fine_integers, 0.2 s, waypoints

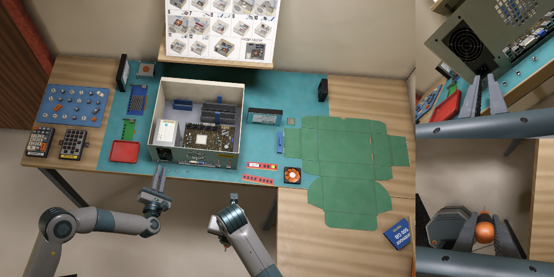R 498 -402 1066, 0 1 -100, -19 -98 -1, 29. L 799 -107 893, 98 -1 -18, -10 -85 -52, 14. Base. Camera 200 -381 2401, 45 6 -89, 10 -99 -1
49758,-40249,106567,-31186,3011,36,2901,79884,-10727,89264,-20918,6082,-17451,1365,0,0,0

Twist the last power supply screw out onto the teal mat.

49742,-40232,106607,-31249,3027,-68,2021,80481,-9218,88215,-18024,8196,-16520,1365,5,94,-2
